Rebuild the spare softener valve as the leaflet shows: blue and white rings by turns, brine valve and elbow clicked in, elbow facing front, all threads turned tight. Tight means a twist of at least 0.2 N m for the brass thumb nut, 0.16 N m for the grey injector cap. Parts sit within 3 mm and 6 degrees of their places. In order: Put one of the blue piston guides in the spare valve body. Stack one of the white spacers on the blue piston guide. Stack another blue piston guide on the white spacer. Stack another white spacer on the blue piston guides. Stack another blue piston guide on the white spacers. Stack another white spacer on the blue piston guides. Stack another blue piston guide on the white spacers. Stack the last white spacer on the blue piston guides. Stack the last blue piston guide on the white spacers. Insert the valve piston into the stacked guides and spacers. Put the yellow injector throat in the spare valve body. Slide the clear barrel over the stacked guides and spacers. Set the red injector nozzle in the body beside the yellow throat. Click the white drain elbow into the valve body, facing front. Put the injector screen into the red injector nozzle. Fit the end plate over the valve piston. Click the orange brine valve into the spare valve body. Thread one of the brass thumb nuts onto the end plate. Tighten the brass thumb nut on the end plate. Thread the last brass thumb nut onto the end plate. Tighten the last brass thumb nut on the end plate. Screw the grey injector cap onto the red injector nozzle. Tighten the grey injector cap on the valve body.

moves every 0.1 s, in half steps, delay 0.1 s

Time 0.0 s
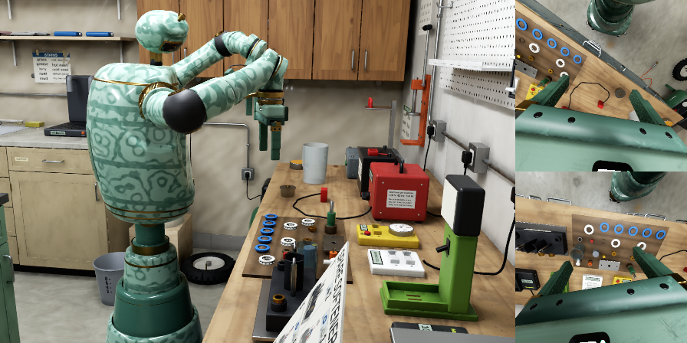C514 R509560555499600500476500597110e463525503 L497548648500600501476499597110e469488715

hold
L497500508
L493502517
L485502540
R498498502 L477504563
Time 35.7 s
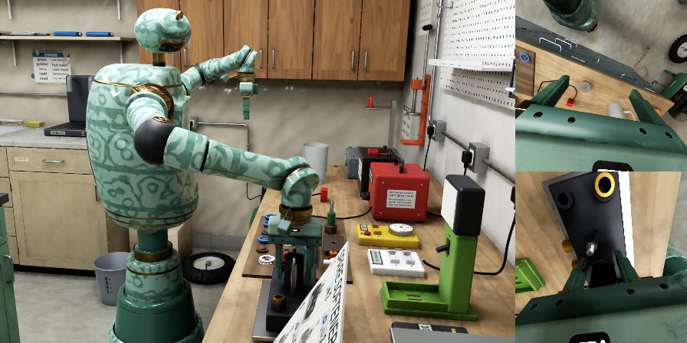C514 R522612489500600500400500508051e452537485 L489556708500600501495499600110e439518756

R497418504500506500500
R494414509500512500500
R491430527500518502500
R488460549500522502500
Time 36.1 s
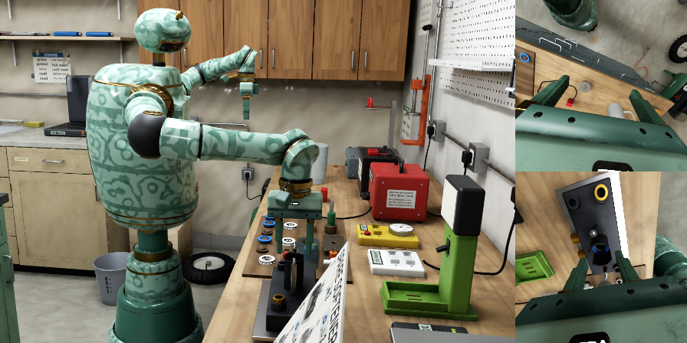C514 R521597490500600500401500512051e450534484 L489556708500600501495499600110e439518756

R484490570500524500500
R476512589500526500500
R472526601502526502503
R472530605502524502500e518502503
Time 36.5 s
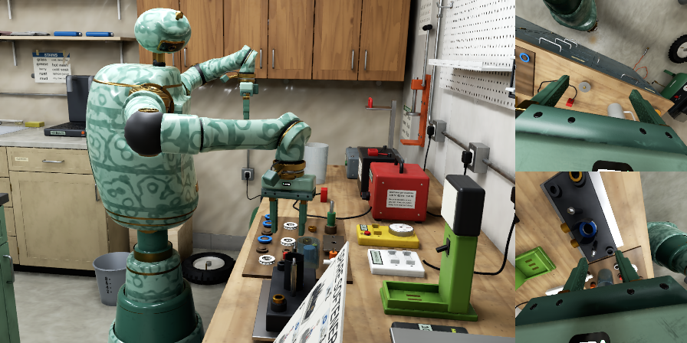C514 R518593504500600499404500529051e449533484 L489556708499600501495499600110e439518756

R474532605502524500500e525500506
R474530605502524500500e531508509
R475542599502526500500e538516513
R476558591502528500500
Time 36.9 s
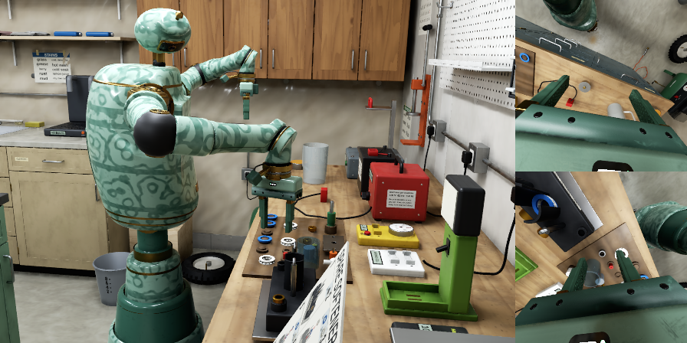C514 R512599526500600499411500546054e454534485 L489556708499600501495499600110e439518756

R482570572502528500500
R488582547502526500500
R494574523500520500500
R497554508500512500500
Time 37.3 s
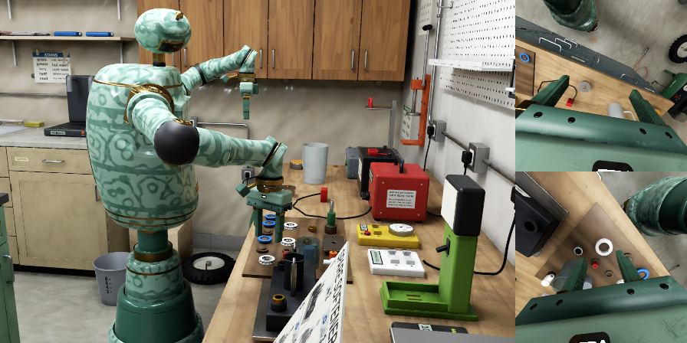C514 R508614541499600500422500563054e462540489 L489556708500600501495499600110e439518756

R500530500502506500500
hold
R500502500500500498500
R498498500
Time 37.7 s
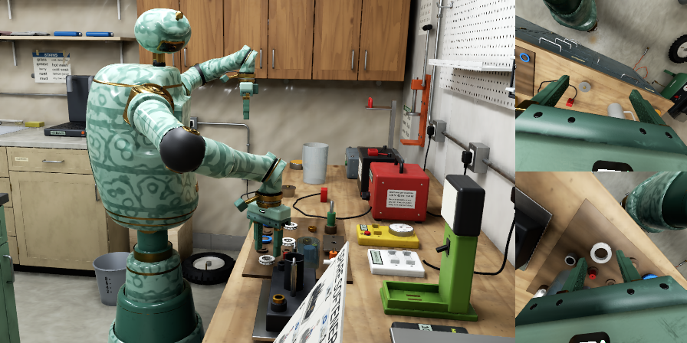C514 R508622542499600500426499567054e464543490 L489556708500600501495499600110e439518756

hold
hold
R500512498
R498526498500502500497
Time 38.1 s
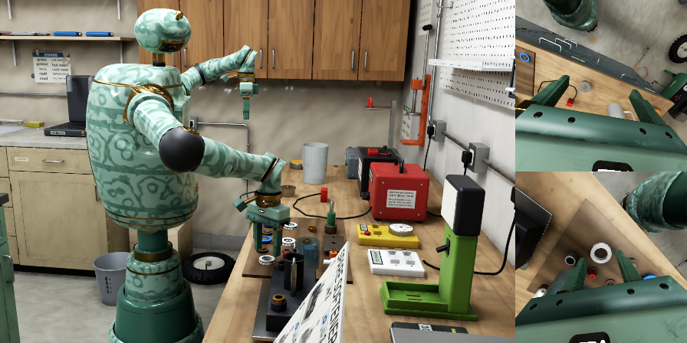C514 R508621542499600500426500567054e464543490 L489556708500600501495499600110e439518756

R496528499
R498522500500500500500
R500512500
hold
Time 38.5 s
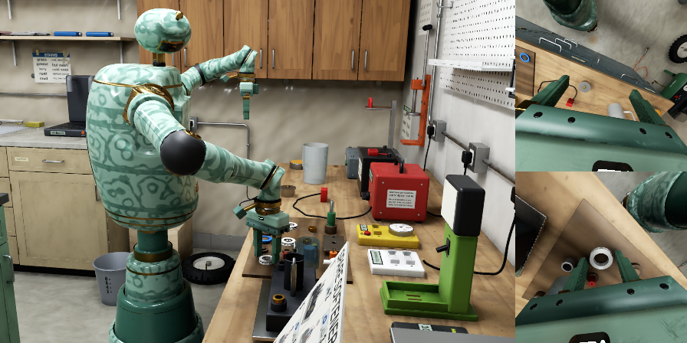C514 R508627542499600500426499568051e464545490 L489556708500600501495499600110e439518756

hold
R500498500500500500485
hold
R500500500
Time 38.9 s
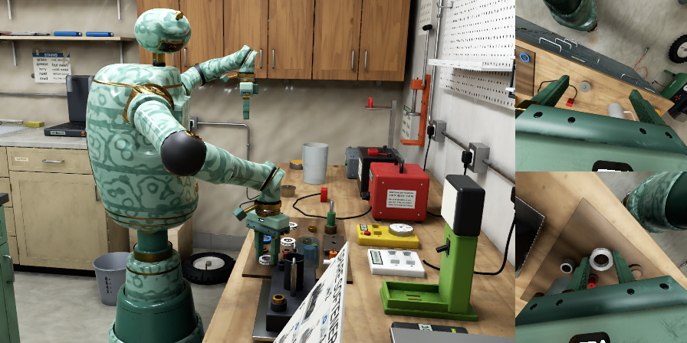C514 R508627542499600500426499568040e464545491 L489556708500600501495499600110e439518756

R498500500500500500492
R498500500
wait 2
R500486500500498500500
R500468500500494500500
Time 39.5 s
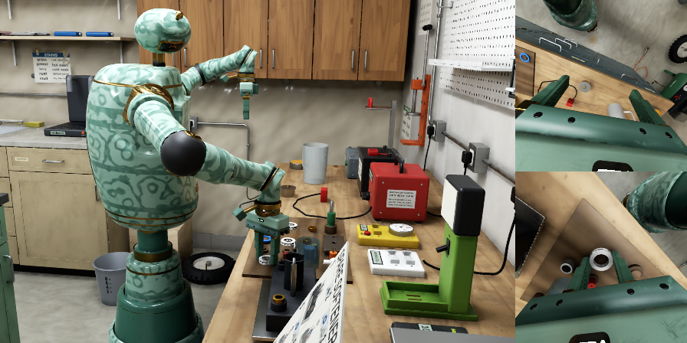C514 R508627542499600500426499568041e464545490 L489556708500600501495499600110e439518756

R501440496500488500500
R502416490500482500500
R504402474500476500500
R510404455500472502500
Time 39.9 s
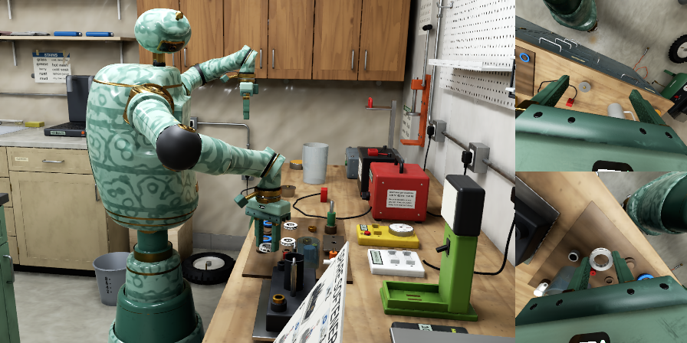C514 R508616541500600500421500561041e462541489 L489556708500600501495499600110e439518756

R518418430500472502500
R523434413500474502500
R525450401500474500500
R526462395498476500500
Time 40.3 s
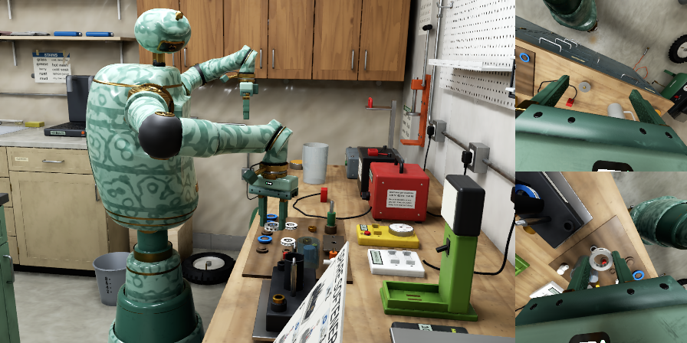C514 R511598527499600500410499545041e454535485 L489556708500600501495499600110e439518756

R529468393498478500500
R528470395498478500500
R526476399498476500500
R524486407498478498500
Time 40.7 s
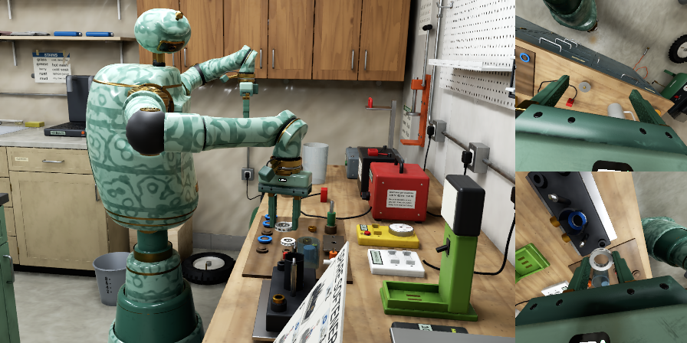C514 R518591505499600501404499528041e449533484 L489556708500600501495499600110e438518756

R518512428498478498500
R512536453498480500500
R506544477498486500500
R503536492498492500500
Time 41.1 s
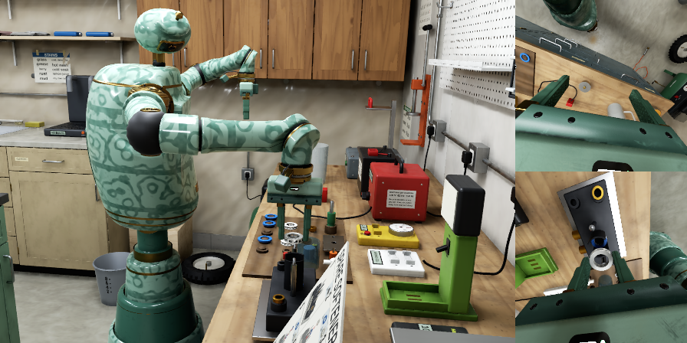C514 R521593490499600500401499512041e450533484 L489556708500600501495499600110e438518756

R500520500
hold
hold
R500500500
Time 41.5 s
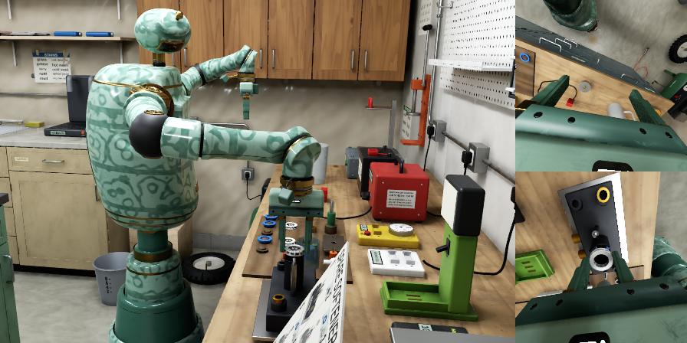C514 R522598489499600500400499509041e450534484 L489556708500600501495499600110e439518756

R500502500
R500510500
R500520500
R500532502500500498500
